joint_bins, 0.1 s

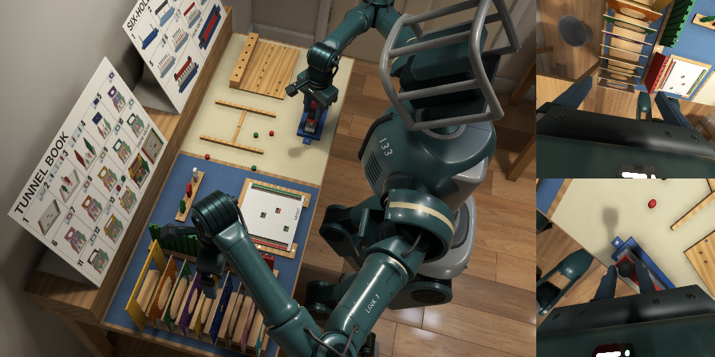R joints 65 62 -66 138 -96 99 -166, 306 -213 900, 0 1 -100, 86 -51 -1, 32. L joints 110 72 -82 105 -76 115 -143, 384 372 1084, -1 0 -100, 0 -100 0, 110. Torso joints 346. Base. Camera 223 770 2067, 11 -53 -84, -97 -26 4

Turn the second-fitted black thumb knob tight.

128 128 128 128 128 128 128 4 128 128 128 128 128 128 128 255 128 128 128 128
